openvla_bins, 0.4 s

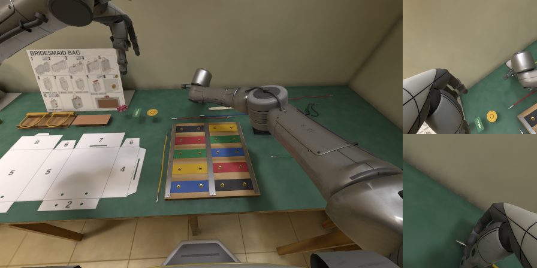R -2 -195 902, 1 63 78, 10 -77 63, 0, tips 18 43 121, 20 58 122, 7 49 68, -11 46 60. L -203 -217 451, 0 66 75, 4 75 -66, 73, tips 9 10 133, 17 -112 134, 7 -47 81, -11 -43 72. Base. Head -2 49. Camera 557, 0 -66 -75

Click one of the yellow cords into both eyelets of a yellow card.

128 121 119 128 128 128 0 128 129 128 128 127 128 128 128 128 128 128 128 128 128 128 128 128 128 181 128 128 128 128 128 128 128 128 128 128 128 128 128 128 128 128 128
